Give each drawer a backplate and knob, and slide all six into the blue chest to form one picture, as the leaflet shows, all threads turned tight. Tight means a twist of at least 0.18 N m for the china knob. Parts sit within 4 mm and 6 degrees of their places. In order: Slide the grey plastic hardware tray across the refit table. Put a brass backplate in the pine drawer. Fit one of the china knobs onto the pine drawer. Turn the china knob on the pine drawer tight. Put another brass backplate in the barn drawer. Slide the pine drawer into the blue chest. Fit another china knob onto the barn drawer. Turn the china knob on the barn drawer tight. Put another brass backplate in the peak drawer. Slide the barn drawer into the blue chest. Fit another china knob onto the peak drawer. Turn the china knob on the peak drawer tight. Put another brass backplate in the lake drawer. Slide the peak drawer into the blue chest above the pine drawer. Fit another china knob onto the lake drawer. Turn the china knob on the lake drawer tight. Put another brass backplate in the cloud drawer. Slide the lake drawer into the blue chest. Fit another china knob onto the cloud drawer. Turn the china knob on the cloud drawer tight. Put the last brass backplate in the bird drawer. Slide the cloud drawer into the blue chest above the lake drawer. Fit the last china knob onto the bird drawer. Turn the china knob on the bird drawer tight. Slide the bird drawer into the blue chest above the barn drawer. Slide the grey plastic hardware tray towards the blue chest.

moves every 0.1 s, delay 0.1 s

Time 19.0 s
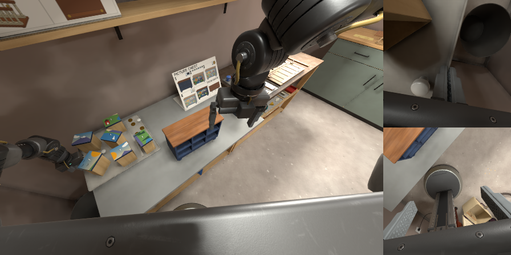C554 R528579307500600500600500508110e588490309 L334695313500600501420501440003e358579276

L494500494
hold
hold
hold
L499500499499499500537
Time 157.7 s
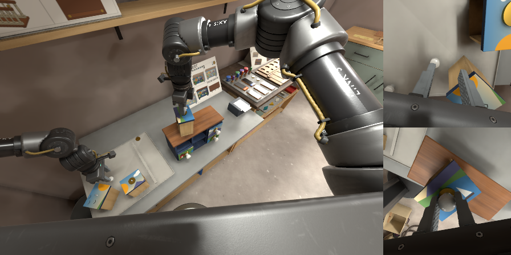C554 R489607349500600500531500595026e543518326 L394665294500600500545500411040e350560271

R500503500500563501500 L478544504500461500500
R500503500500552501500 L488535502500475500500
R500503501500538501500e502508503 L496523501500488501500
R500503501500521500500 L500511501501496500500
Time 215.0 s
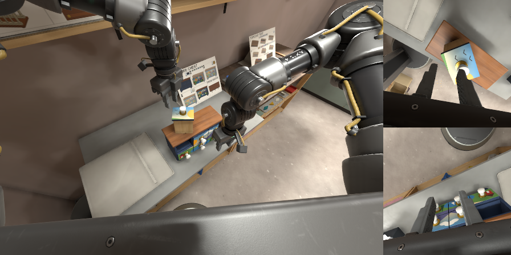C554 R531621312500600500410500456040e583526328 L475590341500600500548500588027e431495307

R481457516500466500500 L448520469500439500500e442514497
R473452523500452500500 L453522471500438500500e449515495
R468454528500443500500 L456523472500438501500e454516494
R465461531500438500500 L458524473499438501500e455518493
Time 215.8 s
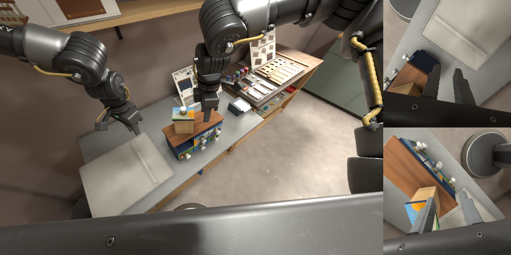C554 R509592331500600499522499403040e569504322 L440607319500600500408500540022e391507302

R454492541501438500500e443492492 L463524475499438500500
R459508537500447500500e447505496 L463524476499439500500
R467520530500458500500 L464525477500438500500e462531481
R480526518500473501500 L464525477500438501500e461533478
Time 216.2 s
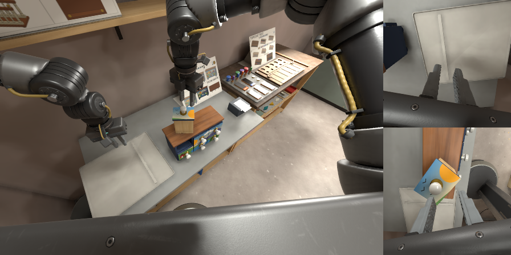C554 R492591346500600499584499446040e548501320 L425617310501600500409500459022e376516296

R492524508501485501500 L465526477500438501500e465531476
R500514501 L465526476499439501500e468525473
R502505499501498500500 L466526475500439500500e466530467
R502500499 L465527475500438500500e467533463
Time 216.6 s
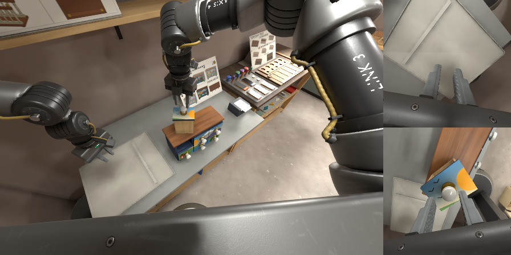C554 R488598349500600500593500463040e541506320 L411627301500600500469500405022e362527286

L463529475500438500500
L462530475500438500500
L462531475500438500500e474531452
L462533474500438501500e476533448
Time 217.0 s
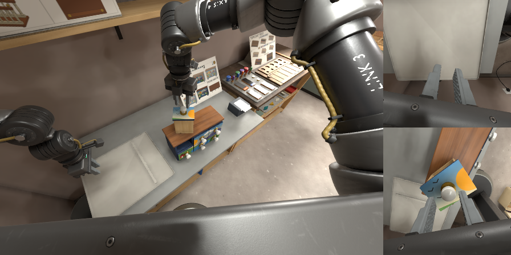C554 R489598350500600500593500463040e541506320 L397639291501600500550500414022e350540271

L461534473499438501500e480529447
R501500499 L460537471500438500500e485521447
L459541471500439500500e489517450
L459545471500442500500
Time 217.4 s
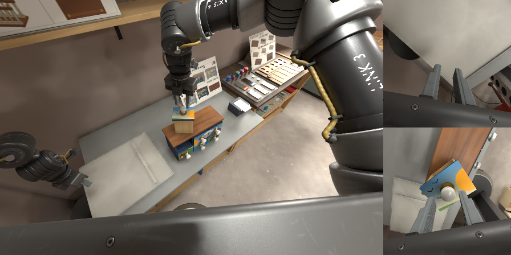C554 R489598350500600500593500463040e541506321 L381653280500600500598500480022e341551250

L460548472500446500500
L466549477501454501500
L475546482501463501500
L486536490500476500500
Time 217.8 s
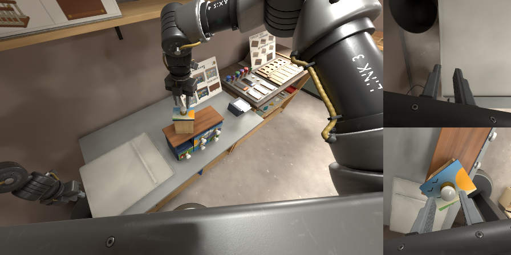C554 R489599350500600500593500463040e541507321 L367672270500600500588500547022e340556238

L494525496500487500500
L499513500500495500500
hold
hold
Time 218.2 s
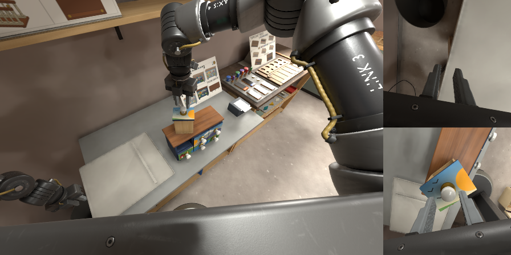C554 R489599349500600500593500463040e541506320 L364681268500600499578500562022e341560240

hold
hold
hold
L500505500
R500501500 L501510500
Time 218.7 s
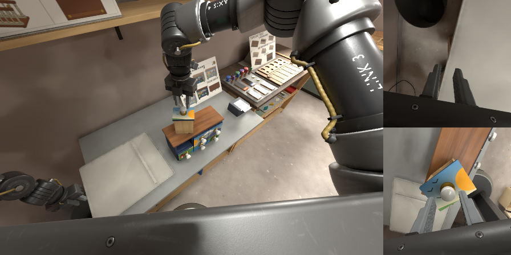C554 R489599349500600500593500463040e541506321 L364681268500600500578500562022e341561241

R501508499 L501516499
R501516499 L500519500501500500500e503514504
R501519499 L500521500e503515503
R500517499 L500521499e504516505
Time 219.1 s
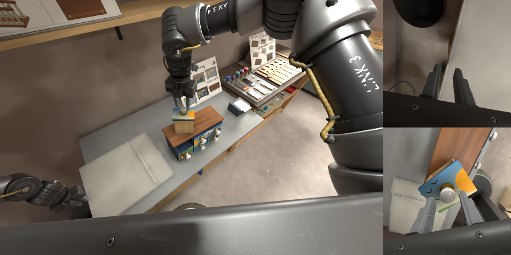C554 R489601349500600500593500463040e541508322 L364687269500600500578500562022e341564243

R500510500 L500518500
R501506500500500500460 L500514499500500500478
L500508500
hold
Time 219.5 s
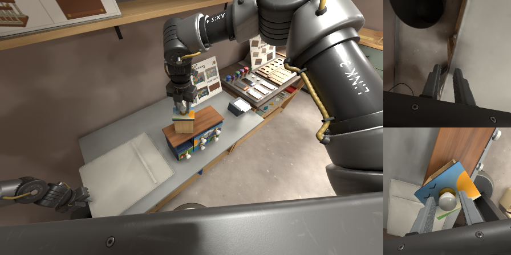C554 R489606349500600500593500463037e541511323 L364694268500600500578500562019e343569245

hold
R500500500500502500500 L500500500
R500501500500510500500 L498500503
R500502500500521500500 L495500506
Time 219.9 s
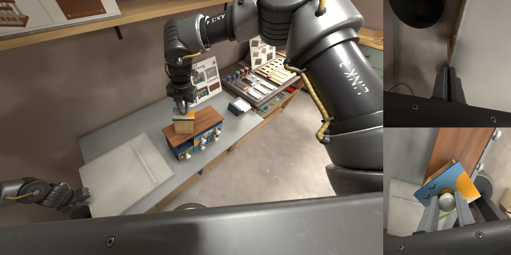C554 R489606349500600500593500463026e541511323 L364694268500600500578500562003e343570246

R500503500500537500500 L491500513500500500500
R500503500499550500500 L487500518
R500503500499558500500 L485500522
R500503500500560501500 L484500522
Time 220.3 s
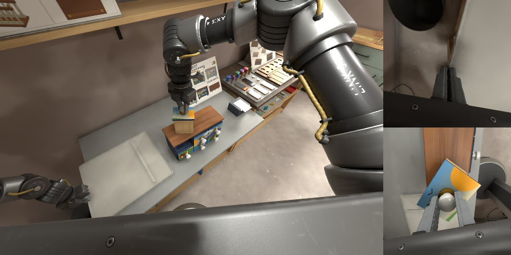C554 R489606349500600500568500427026e542514325 L361694272501600500579500561003e344570248

R500503500500561500500e503510504 L484500522
R500503500500561500500e501505502 L485500521
R499503500500561500500e500503501 L485500521
R500503501500561500500e501505502 L485500522
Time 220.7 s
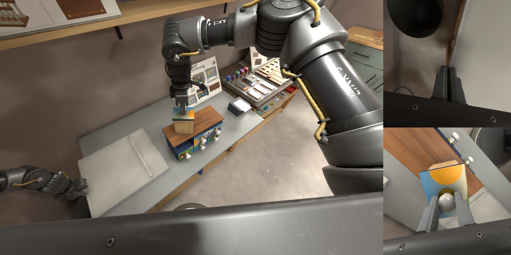C554 R489606349500600500494500400026e543518326 L355694280501600500579500561003e345570252

R500503501500561500500e500501500 L484500522501499500500
R500503501500561500500e500501500 L484500521
R500503501500561500500e500500500 L484500521
R500503501500561500500e500500500 L485500522500499501500
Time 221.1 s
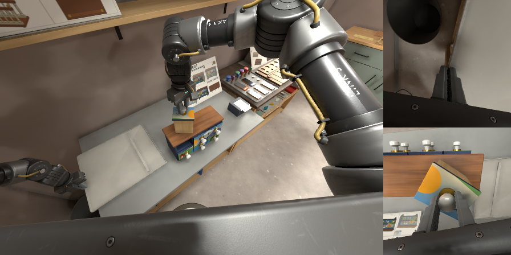C554 R489606349500600500423500436026e543518326 L349694288501600500580499560003e346572256

R500503501500561500500e500500500 L485500522
R500503501500561500500e500503501 L485500521
R500503501500561500500e501505502 L485500521
R500503501500561500500e501500500 L485500521501499500500
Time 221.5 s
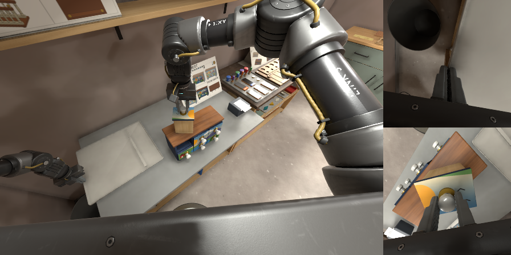C554 R489607349500600500401500512026e543518326 L343695296500600500580500560003e349573262

R500503501500561500500e500501500 L485500522
R500503501500561500500e500501500 L485500521
R500503501500561500500e501501500 L485500521
R501503501500561500500e501502501 L486499520
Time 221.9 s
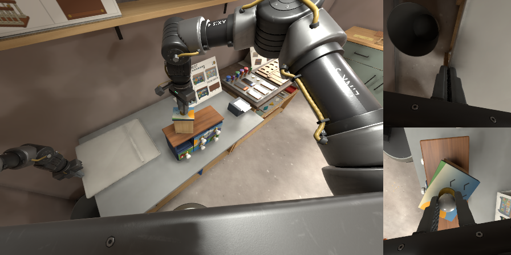C554 R489607349500600500441500581026e543518326 L337695304501600500580499560003e353576268

R501503501500561500500e501502501 L488499516500499501500
R501503501500561500500e501502501 L492499511
R501503500500561500500e500500500
R501503500500561500500e500502501
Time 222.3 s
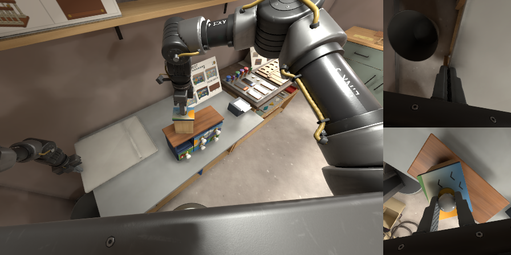C554 R489607349500600500518500598026e543518326 L333695310500600500580500560003e357579274

R501503500500560500500e500500500 L500500501
R501503500500559500500
R501503500500547500500
R500503500500534500500
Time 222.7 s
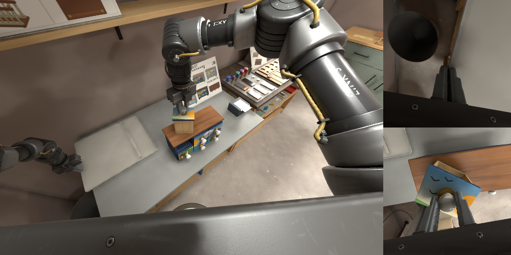C554 R489607349500600500583500555026e543519326 L333695311500600500580500560003e357579274

R500503500500519500500
hold
R500503500500502500500
hold
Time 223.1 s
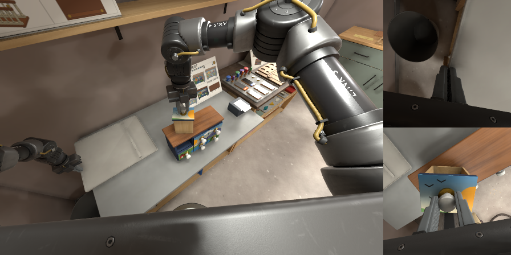C554 R489607349500600500596500527026e544521327 L333695311500600500580500560003e357579274

hold
R500500500 L503500502
R500499500500498500500 L506500505
R500498500500490500500 L512500509
R501497500500478500500 L517500513
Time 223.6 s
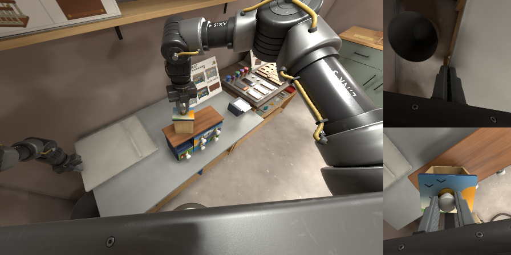C554 R489607349500600500596500527026e544521327 L333695311500600500580500560003e357579274

R501497500500462500500e498486495 L521500515
R501499500500449500500 L522499516
R500499500500441500500 L522499516
R500499499500439500500 L520499515
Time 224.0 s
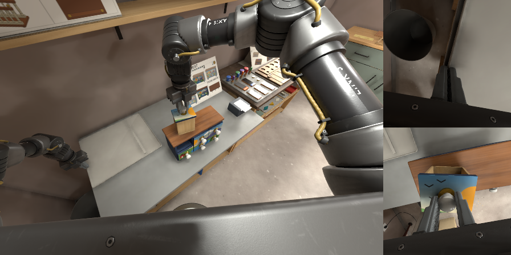C554 R489606349500600500575500566026e543517326 L340695317500600500579500561003e359579277

R501499499500438500500e495484493 L520499514
R501499499500439500500 L520499514
R501499499500438500500 L520499515500500500500
R501499499500441500500 L520499515
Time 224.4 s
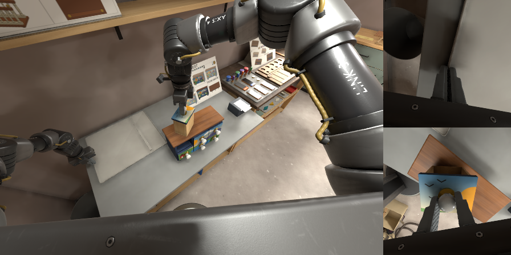C554 R489606349500600500502500600026e541512323 L348695322500600500579500561003e362580281

R501499500500452500500e494488493 L521499515
R501499500501465500500 L521499515
R501502499500481500500 L520499515
R501504499500494500500 L519499514
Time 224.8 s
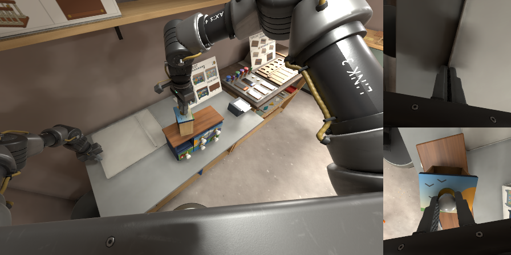C554 R489606349500600500439500580026e539508320 L356695328500600500579500561003e366581285

R500504500500509500500 L520499515
R500503500500522500500 L521499515e512499513
R500503500500539500500 L521500516
R500503501500552500500e506513507 L520500515
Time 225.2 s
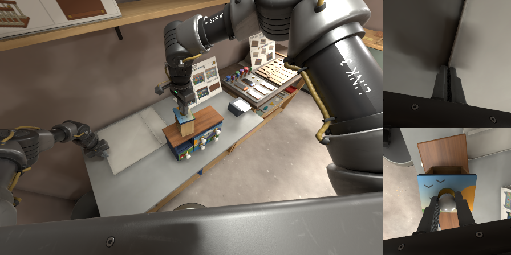C554 R489607349500600500444500583026e539509321 L363695334500600500579500561003e371582290

R500503501500560500500 L520499515
R500503501500563500500 L519499515500500500500
R500503501500563501500e506516508 L519499515
R500503501500563501500 L520499516500500500500
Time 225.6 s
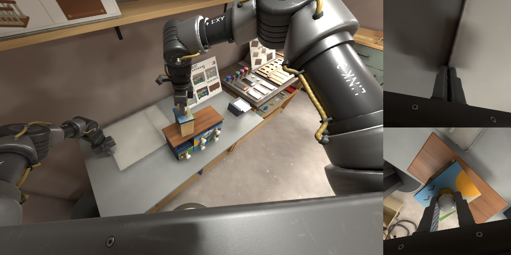C554 R489607349501600500515500599026e541514324 L371695340500600500579500561003e377582295

R500503501500562500500 L520499515
R500503500500560500500 L519500514
R500503500500550500500e503512504 L515500511
R500503500500537500500 L510500508
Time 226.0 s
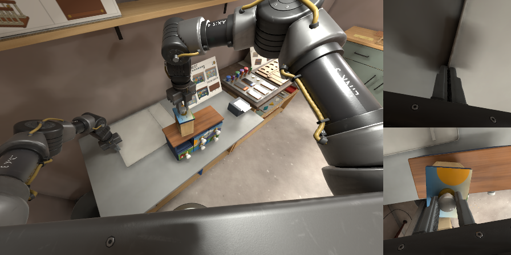C554 R489607349500600500582500557026e543519326 L379694346500600500579500561003e383584299

R500503500500521500500 L504499504
L502499502
hold
hold
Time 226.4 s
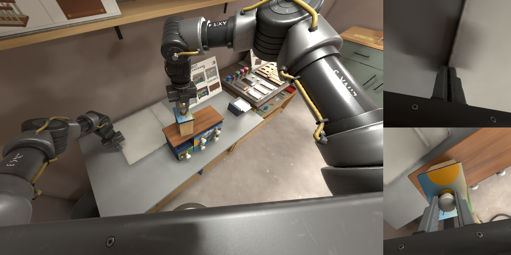C554 R489606349500600500596500527026e544521327 L381694348500600500579500561003e386584301

hold
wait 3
R501494500499501501500 L500499501500500500540
R502485499499500503500 L500499501500500500540
R507475494498499506500 L500498500500500500540
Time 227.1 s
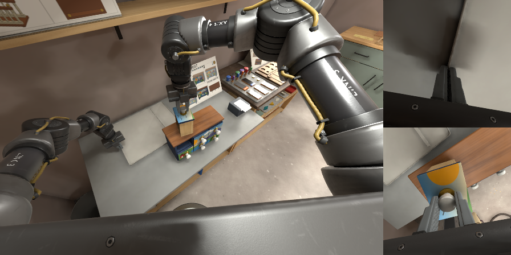C554 R489605349499600499596501527026e544520327 L381694348500600500579500561003e386584301

R516472485497496509500 L501497499500500500540
R528481472494494514500 L501492499500500500531
R538497461492492518500e588515504 L502485499
R541513455490494522500e597533500 L502471498500502500500
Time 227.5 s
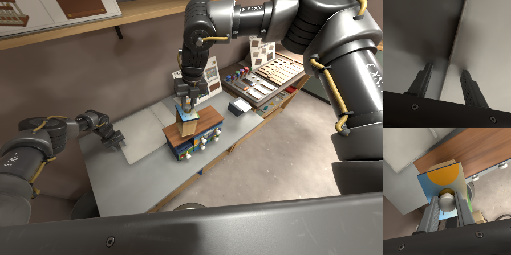C554 R496597342485599494593516532026e560517328 L382692348500600500579500561050e386583301

R538521454488498524500e596546492 L503457497500504500500
R532526456488503524500e590557484 L504445492500507500500e467455491
R525529458489507524500e582561475 L506441486500509500500e467454488
R519529461490512524500e575562467 L507438481500511500500e468454483
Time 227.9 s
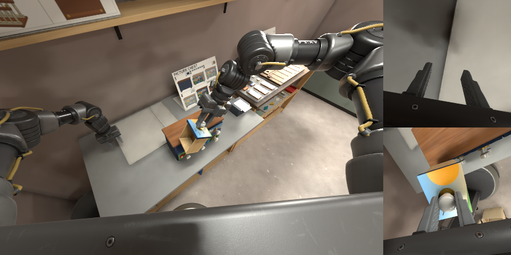C554 R509606325456587481583548529026e596533325 L382675346500600500583500556050e375571298

R515529466491515523500e567560459 L509439479500512500500e473458483
R512528471493518522500e558556454 L511439478499512500500
R509527474495521521500e550553450 L513441475499512500500
R506525478497523520500e543550447 L516443472499512499500
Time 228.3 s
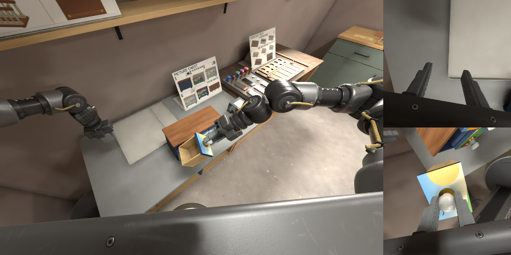C554 R515617313428568485567574507026e622556311 L386652338500600501591500542050e364554291

R504524480498524519500e535546447 L518447467499511499500
R503523482500524518500 L521454461499509500500
R503524484501524516500 L524465457499507500500e492475486
R503524486502525515500 L524485458499504500500e495484491
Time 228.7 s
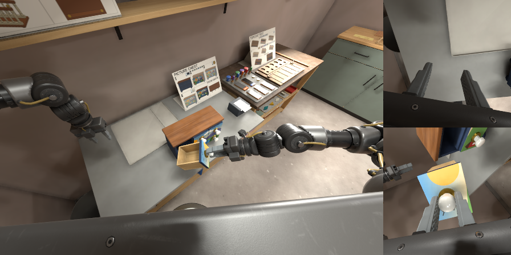C554 R516626305412547510546588488026e636574291 L394632325500600501596500529050e357542283

R502523487503525514500 L522503464e497496496
R501525488504525513500 L515514476
R500526489506525512500 L506516489
R499527488507525512500 L501511497
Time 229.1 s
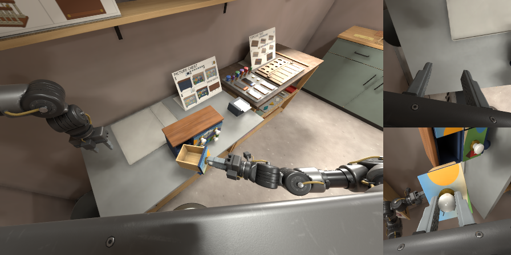C554 R517635301414530541523595480026e638593273 L401632313500600501596500527050e355539281

R498528488507525511500
R496531488508524510500
R493533489509523510500
R487531497510521509500
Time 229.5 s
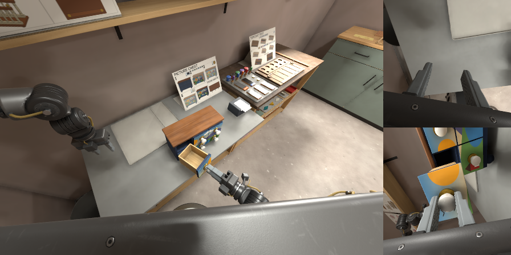C554 R516646297428512569503599486026e627616254 L401634313500600500596500527050e356541281

R482526505509517507500e444539474
R482516513506511504500
R486507514503506503500
R493501510
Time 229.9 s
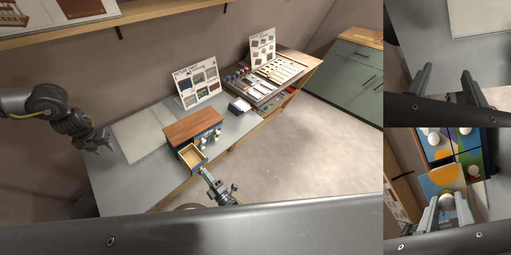C554 R511655299443499582494600497026e608631243 L401634313500600500596500527050e356541282

hold
R500499500
hold
R499500500501500500500
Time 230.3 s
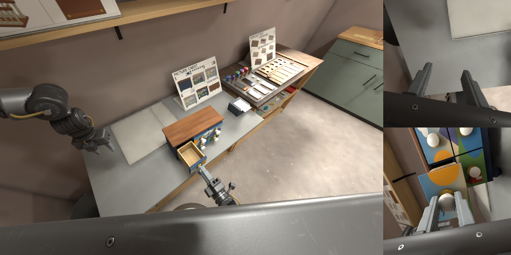C554 R509655301444498583492600497026e604632243 L401634313500600500596500527050e355541282

hold
R500499500
hold
hold
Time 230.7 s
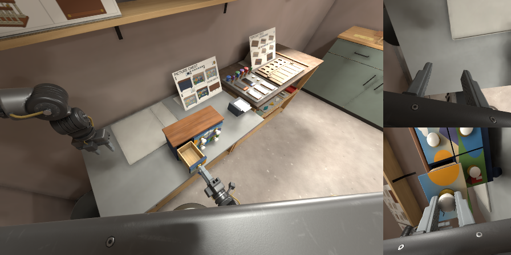C554 R509655301444498583493600497026e604632243 L401634313500600500596500527050e356541281

hold
hold
R499499500500502500500
R499498501500504500500
R499498501500504500500
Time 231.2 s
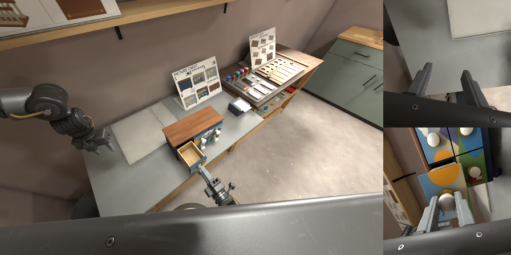C554 R509655301445498583493600497026e604633242 L401634313500600500596500527050e356541281

R499498501500504500500
R499499502
R498499503
R497499504500500500500
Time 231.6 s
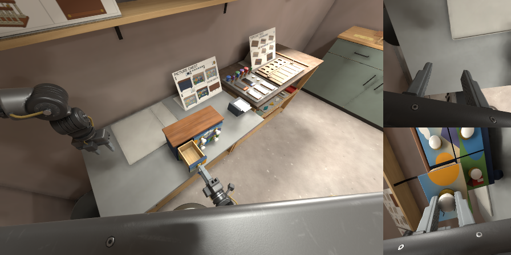C554 R509654301449499586493600497026e601634241 L401634313500600500596500527050e356541282

R497499504
R497499504
R497500504
R497500504
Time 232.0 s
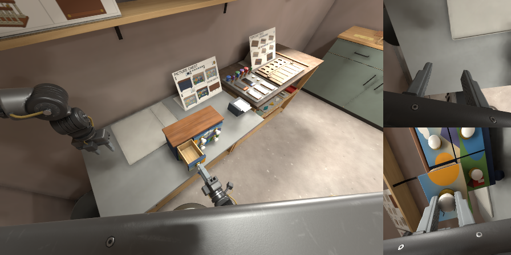C554 R507654303449499586493600497026e600634241 L401634313500600500596500527050e356541281

R497500505
hold
hold
hold
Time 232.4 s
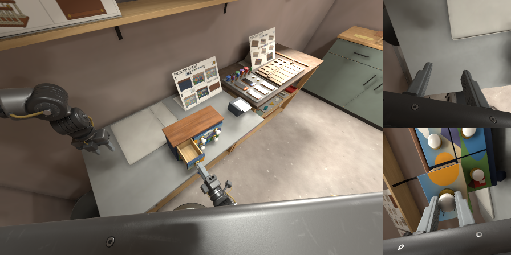C554 R506654305449499586493600497026e599635242 L401634313500600500596500527050e356541281

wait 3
R501500499
hold
hold
R500500500
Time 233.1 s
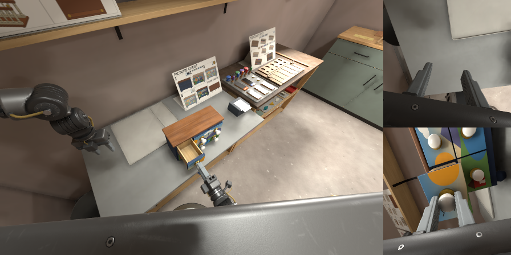C554 R507654304449499586493600497026e599635242 L401634313500600500596500527050e356541281

hold
R499500501499500500500
R496500507
R491500514499499500500
R484501523499498499500
R479501530499497499500e486502527
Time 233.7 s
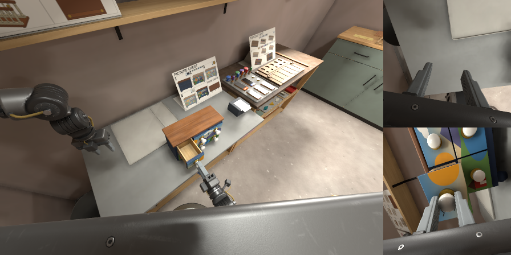C554 R505654307449499586493600497026e598635244 L401634313500600500596500527050e356541282

R477501534499497499500e484502530
R477500534499496499500e484501529
R480501529e487500523 L500501500
R484501523e489500519
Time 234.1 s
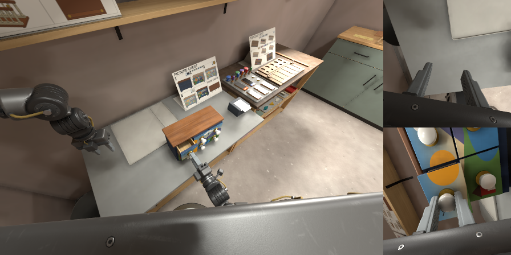C554 R497654319446500584494600496026e592636254 L401634313500600500596500527050e356541282

R490501514499498500500
R494501508499498501500
R497501504495499507500
R499501502489500515500
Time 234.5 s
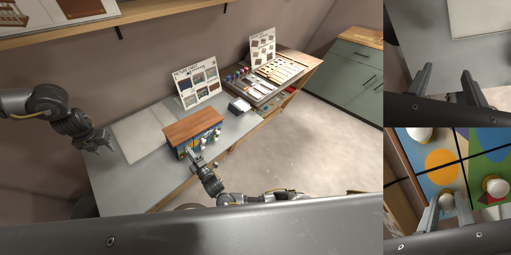C554 R492654326444500583493600496026e589636260 L401634313500600500596500527050e356541282

R499501502480500528500
R499501502475500537500e499502490
R499501502476500535500
R499501502482500527500
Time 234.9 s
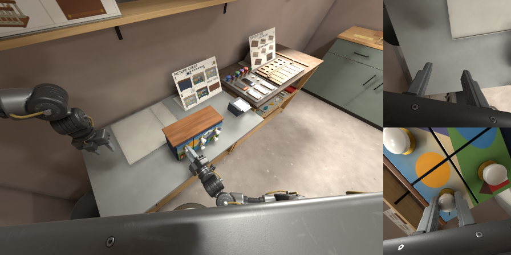C554 R492654326444500583463590476027e589637257 L401634313500600500596500527050e356541282

R500502502489500515500
hold
hold
R499501501
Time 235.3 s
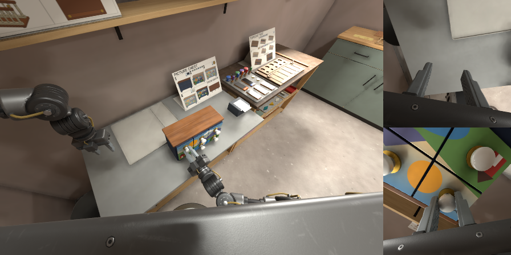C554 R492654326444500583444574462027e588637255 L401634313500600500596500527050e356541282

hold
R499501501499500501524
hold
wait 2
R501500500
